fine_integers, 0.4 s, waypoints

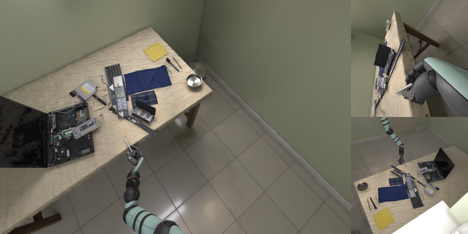R 505 95 764, 100 2 2, 3 -82 -57, 18, tips 15 30 124, 22 63 125, 5 63 125, -11 40 66, -27 38 60. Base. Camera 246 -34 1576, 30 -22 -93, -59 -81 0
50457,9541,76443,-18551,5603,-18685,1777,1480,3041,12393,2193,6348,12518,500,6290,12494,-1130,4005,6586,-2708,3779,5966,0,0,0

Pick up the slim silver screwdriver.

50456,9541,76447,-18551,5603,-18685,749,1486,3525,12394,2173,5646,12522,500,5684,12497,-1132,4004,6596,-2713,3797,5988,10,2,0
